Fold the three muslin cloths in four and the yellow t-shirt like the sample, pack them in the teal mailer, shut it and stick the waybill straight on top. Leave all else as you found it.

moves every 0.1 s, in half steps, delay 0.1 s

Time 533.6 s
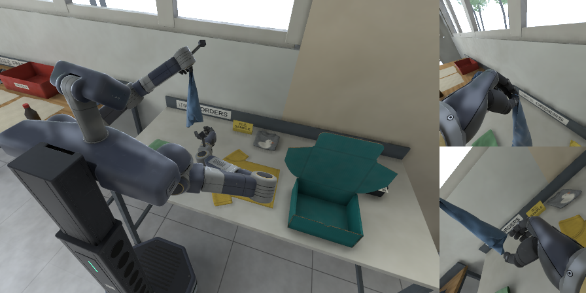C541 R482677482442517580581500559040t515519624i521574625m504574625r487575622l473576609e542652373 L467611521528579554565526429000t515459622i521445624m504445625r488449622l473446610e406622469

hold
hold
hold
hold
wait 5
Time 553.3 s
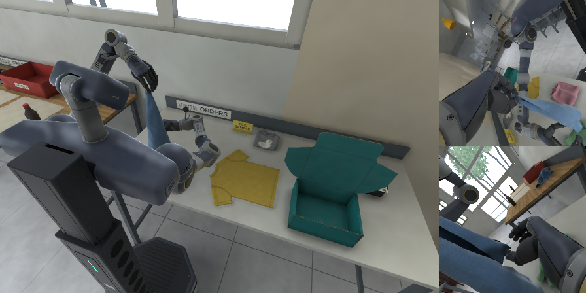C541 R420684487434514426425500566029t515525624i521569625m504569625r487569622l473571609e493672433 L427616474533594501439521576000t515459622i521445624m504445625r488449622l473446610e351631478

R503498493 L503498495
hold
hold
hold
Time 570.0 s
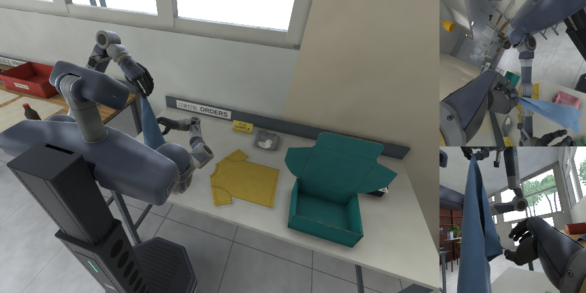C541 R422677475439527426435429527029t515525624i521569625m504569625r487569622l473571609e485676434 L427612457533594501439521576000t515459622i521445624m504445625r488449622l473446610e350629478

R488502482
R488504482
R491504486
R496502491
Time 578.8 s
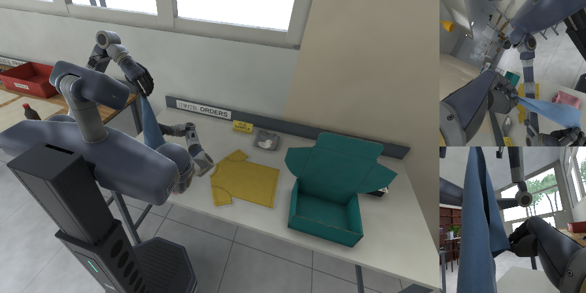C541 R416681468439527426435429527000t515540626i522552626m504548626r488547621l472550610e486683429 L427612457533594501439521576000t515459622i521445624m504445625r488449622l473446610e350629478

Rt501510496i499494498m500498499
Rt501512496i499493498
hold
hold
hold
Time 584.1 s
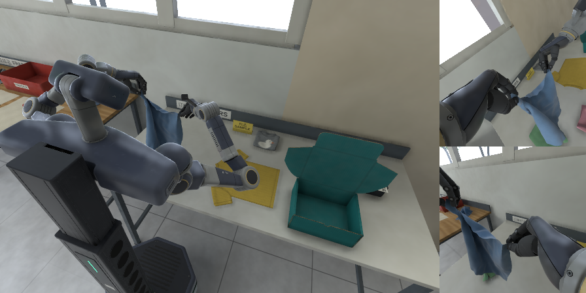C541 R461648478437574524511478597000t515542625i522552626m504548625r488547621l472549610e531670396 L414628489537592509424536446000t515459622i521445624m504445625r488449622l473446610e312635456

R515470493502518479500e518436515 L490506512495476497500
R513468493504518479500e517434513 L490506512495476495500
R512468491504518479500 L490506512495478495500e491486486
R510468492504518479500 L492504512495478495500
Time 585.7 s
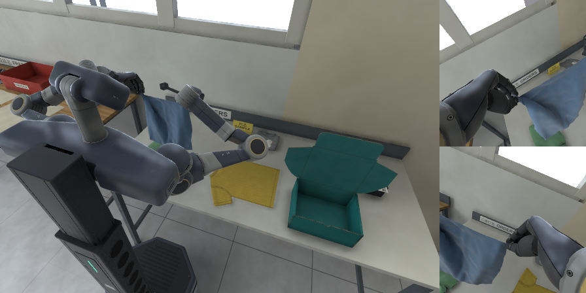C541 R469634476478588541531466589000t515542625i522552626m504548625r488547621l472549610e535636404 L409631497539591516454534418000t515459622i521445624m504445625r488449622l473446610e308629450

hold
hold
hold
hold
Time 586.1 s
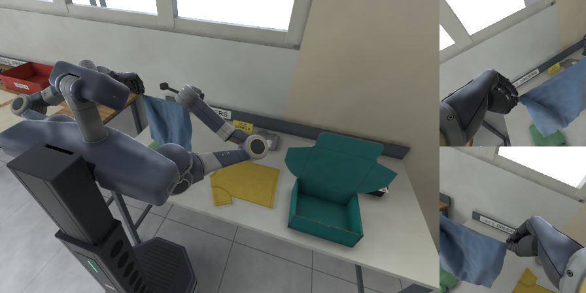C541 R469634476478588541531466589000t515542625i522552626m504548625r488547621l472549610e535636404 L409631497539591516454534418000t515459622i521445624m504445625r488449622l473446610e308629450

hold
hold
hold
hold
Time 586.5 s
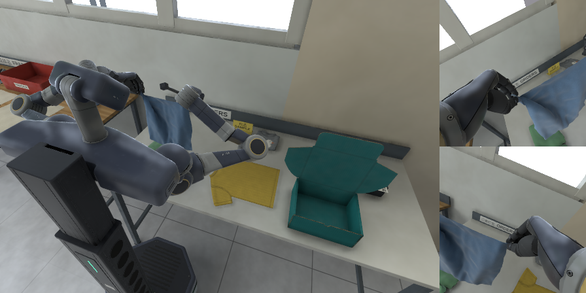C541 R469634476478588541531466589000t515542625i522552626m504548625r488547621l472549610e535636404 L409631497539591516454534418000t515459622i521445624m504445625r488449622l473446610e308629450

hold
hold
hold
hold
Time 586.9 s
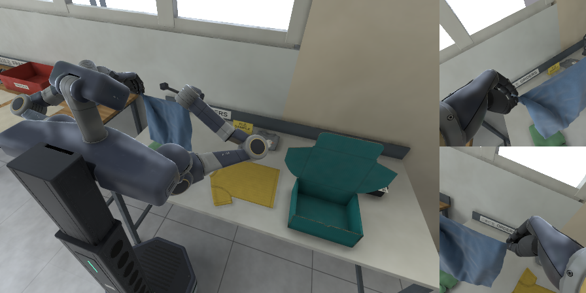C541 R469634476478588541531466589000t515542625i522552626m504548625r488547621l472549610e535636404 L409631497539591516454534418000t515459622i521445624m504445625r488449622l473446610e308629450

hold
hold
hold
hold
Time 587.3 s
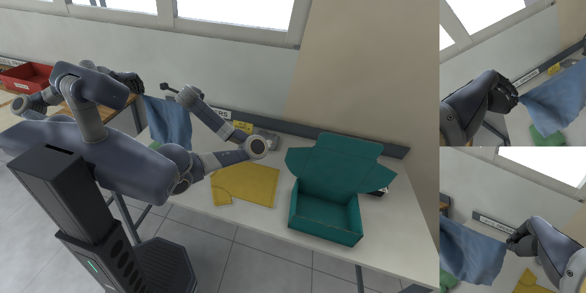C541 R469634476478588541531466589000t515542625i522552626m504548625r488547621l472549610e535636404 L409631497539591516454534418000t515459622i521445624m504445625r488449622l473446610e308629450

hold
hold
hold
hold
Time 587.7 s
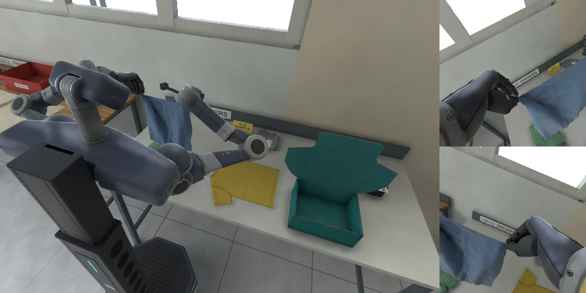C541 R469634476478588541531466589000t515542625i522552626m504548625r488547621l472549610e535636404 L409631497539591516454534418000t515459622i521445624m504445625r488449622l473446610e308629450

hold
Le507516513
Le519538529
Le527552537
Re498502502 L502500498e531554538
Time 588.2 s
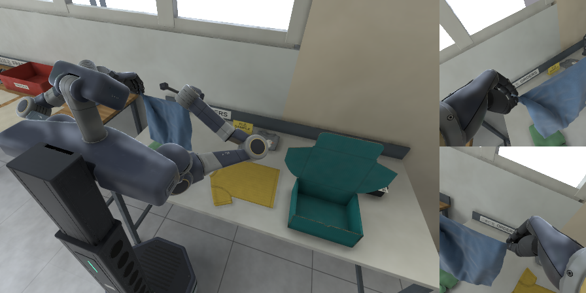C541 R469634476478588541531466589000t515542625i522552626m504548625r488547621l472549610e535636404 L409631497539591516454534418000t515459622i521445624m504445625r488449622l473446610e310633452

L500500498500498502500e522540528
L497500497500492502500e513510513
R501498496 L495500497500484500500e500486500
R501496496 L493500497500476500500
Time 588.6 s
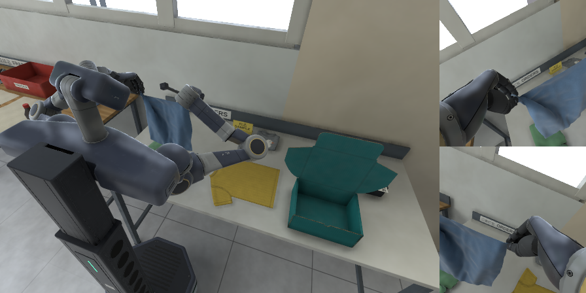C541 R469633476478588541531466589000t515542625i522552626m504548625r488547621l472549610e535636404 L409631497538591518460534415000t515459622i521445624m504445625r488449622l473446610e314640458

R501496496 L491502498500472500500
R502496498 L494500499500470500500
R503496497 L494502499500470502500
L494502499500472502500
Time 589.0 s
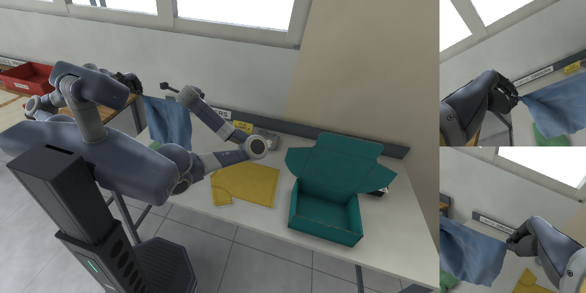C541 R469633476478588541531466589000t515542625i522552626m504548625r488547621l472549610e535636404 L407632498533591526479534408000t515459622i521445624m504445625r488449622l473446610e315632458

R501496496 L493502497500476500500
L495500497500480500500e513486513
L496500499500488502500
hold
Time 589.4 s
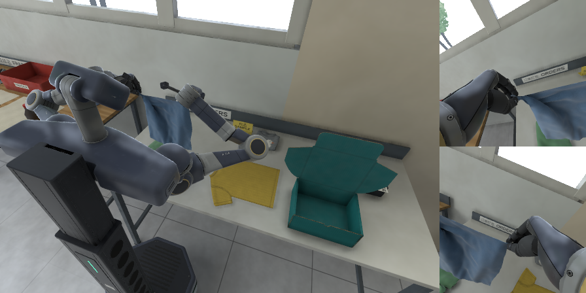C541 R470632476478588541531466589000t515542625i522552626m504548625r488547621l472549610e535636404 L406632498529591531492534406000t515459622i521445624m504445625r488449622l473446610e317629459

hold
L499498496500500500500
hold
hold
R502498498
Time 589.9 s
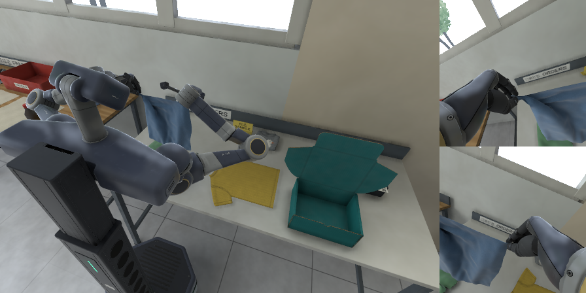C541 R470632476478588541531466589000t515542625i522552626m504548625r488547621l472549610e535636404 L406633498528591531493534406000t515459622i521445624m504445625r488449622l473446610e317628460

hold
hold
hold
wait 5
R495490503500498500500 L503502497499502496500
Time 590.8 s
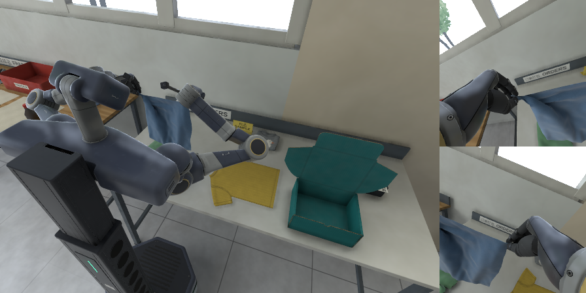C541 R470632476478588541531466589000t515542625i522552626m504548625r488547621l472549610e535636404 L406633498528591531493534406000t515459622i521445624m504445625r488449622l473446610e317628460

R488482509500496500500 L508508498498504492500
R481472516502492502500 L510514498497506488500
R476464524503490503500e486482521 L512518497497510484500
R475460526501490506500 L512520497498512482500
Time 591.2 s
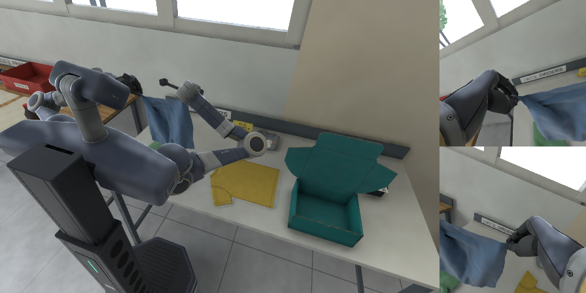C541 R467629478476588541528466590000t515542625i522552626m504548625r488547621l472549610e534634407 L407634498534590529492533406000t515459622i521445624m504445625r488449622l473446610e317632460

R475460526501488506500 L512520497498510482500
R475460526501488504500 L514520497496510482500
R475460526503490503500 L516522497496510482500
R475460526503490505500 L516522499496510482500
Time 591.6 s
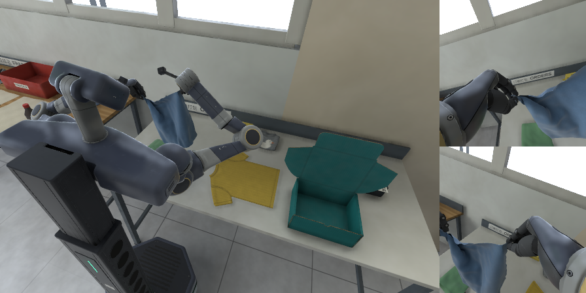C541 R461619485469587539521467592000t514542625i522552626m504548625r488547621l472549610e529629414 L411640498549584522488532406000t515459622i521445624m504445625r488449622l473446610e315648458

R477462526501490506500 L514520499496510482500
R482468520501492504500 L512516497497508486500
R488478513502494502500 L507510496498506490500
R495488503
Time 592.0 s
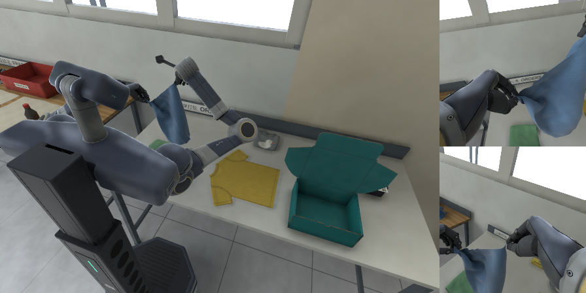C541 R457613491464586537516467593000t514542625i522552626m504548625r488547621l472549610e525627418 L414643498559579517485531406000t515459622i521445624m504445625r488449622l473446610e315656456

hold
hold
hold
hold
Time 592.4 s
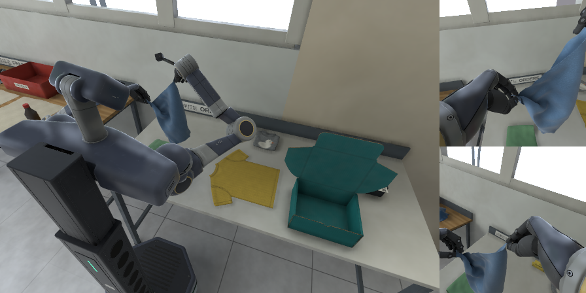C541 R456611491464585537515466593000t514542625i522552626m504548625r488547621l472549610e525627419 L415644498561578516485531406000t515459622i521445624m504445625r488449622l473446610e315658455

hold
Lt501498500r500499500l499500500
Lt501505501i500496501m500494501r499493500l499494500
Lt500514502i500488501m500488501r499483501l499489500
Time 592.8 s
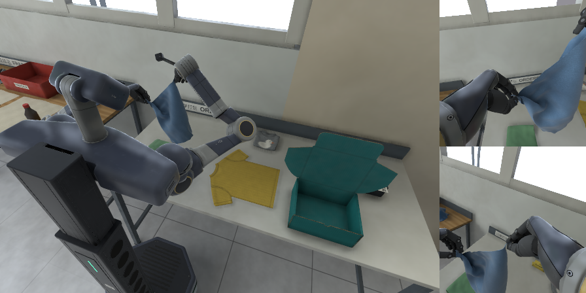C541 R456611491464585537515466593000t514542625i522552626m504548625r488547621l472549610e525627419 L415644498561578516485530406000t515459622i521445624m504445625r488448622l473446610e315658455

Lt500519502i500484501m500488500r500480501l500481500
Lt500516501i500486500m500487500r501486500l500488500
Lt500509500m500492500r501493499l501491500
Li500497500l501495499
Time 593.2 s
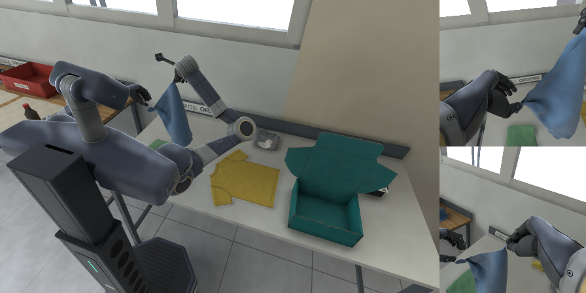C541 R456611491464585537515466593000t514542625i522552626m504548625r488547621l472549610e525627419 L415644498561578516485531406031t515477624i521429625m504431625r488429622l472429610e315658455

hold
hold
hold
hold
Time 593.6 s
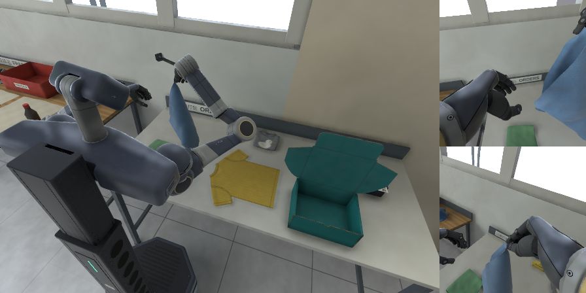C541 R456611491464585537515466593000t514542625i522552626m504548625r488547621l472549610e525627419 L415644498561578516485531406036t515478624i521428625m504428625r488427622l473425609e315658455

hold
L500500498
L494504499499502496500
L484510501496504491500
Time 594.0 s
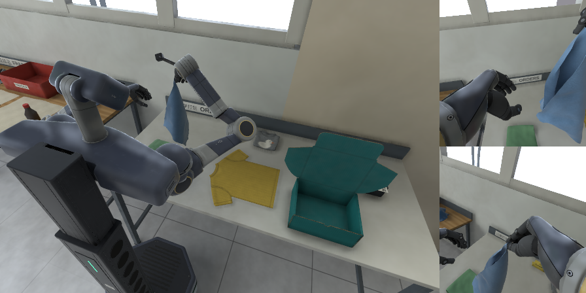C541 R456611491464585537515466593000t514542625i522552626m504548625r488547621l472549610e525627419 L415644498561578516485531406036t515479624i521428625m504428625r488427622l473425609e315658455

L476514503491506486500
L470518504487506480500e490552453
L467524507487508476500
L469528507487510476500
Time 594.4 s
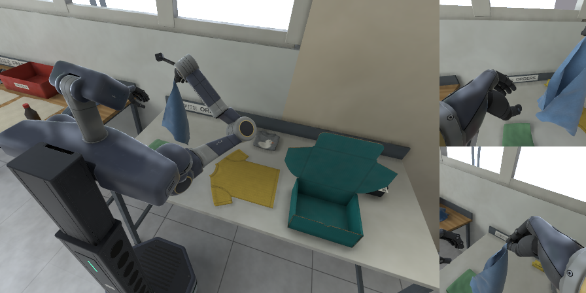C541 R456611491464585537515466593000t514542625i522552626m504548625r488547621l472549610e525627419 L410647499569572508484526405036t515479624i521428625m504428625r488427622l473425609e313667447

L475530506484510475500
L482532504484508475500
L492534502484506475500
L498536500484504475500
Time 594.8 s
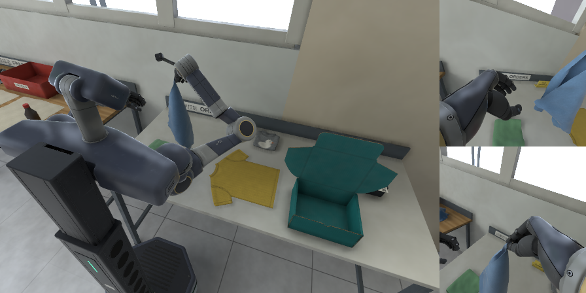C541 R456611491464585537515466593000t514542625i522552626m504548625r488547621l472549610e525627419 L405654500583556494482517403036t515479624i521428625m504428625r488427622l473425609e317685434

L500538500484504475500
L498540500484502475500e533546462
L498542500484502475500e535544462
L500544500484502475500e539540465
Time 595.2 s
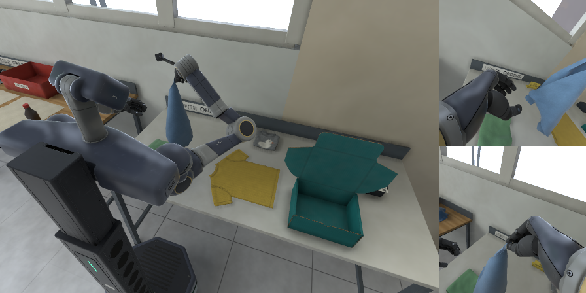C541 R456611491464585537515466593000t514542625i522552626m504548625r488547621l472549610e525627419 L405661500591540487482510402036t515479624i521428625m504428625r488427622l473425609e323694428

L500540502485502479500
L500534502488502482500
L502526502491502486500
L502518500494502491500
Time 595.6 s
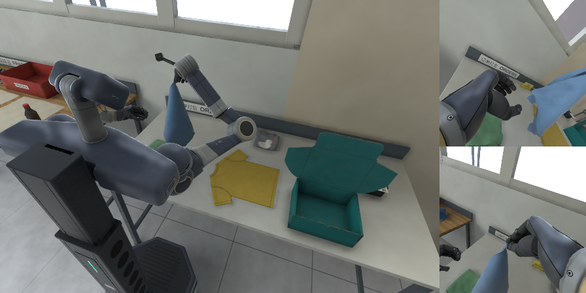C541 R456611491464585537515466593000t514542625i522552626m504548625r488547621l472549610e525627419 L405670501596520482481501402036t515479624i521428625m504428625r488427622l473425609e332703420

L502508498497500497500
hold
L500498498
hold
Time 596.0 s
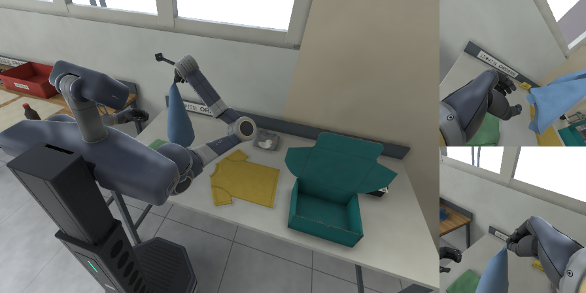C541 R456611491464585537515466593000t514542625i522552626m504548625r488547621l472549610e525627419 L405672501597517481481500402036t515479624i521428625m504428625r488427622l473425609e333703419

hold
hold
L500498498
hold
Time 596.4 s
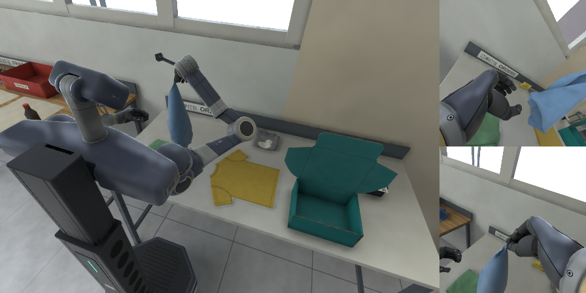C541 R456611491464585537515466593000t514542625i522552626m504548625r488547621l472549610e525627419 L405672501597517481481500402036t515479624i521428625m504428625r488427622l473425609e333703419

hold
hold
hold
hold
